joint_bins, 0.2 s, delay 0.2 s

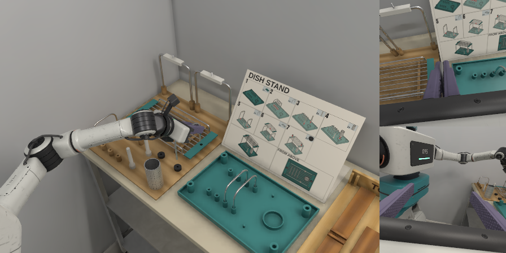R joints 28 54 -3 92 -31 106 -63, 340 -246 247, -34 94 -7, 94 34 -2, 128. L joints 83 48 -69 84 -133 69 48, 719 354 193, 76 16 -63, 20 -98 0, 6. Torso joints 294. Base. Camera 261 -365 990, 38 63 -68, 83 -56 -7

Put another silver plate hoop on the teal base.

128 128 128 128 128 128 128 255 124 105 123 111 116 124 138 1 128 128 128 128
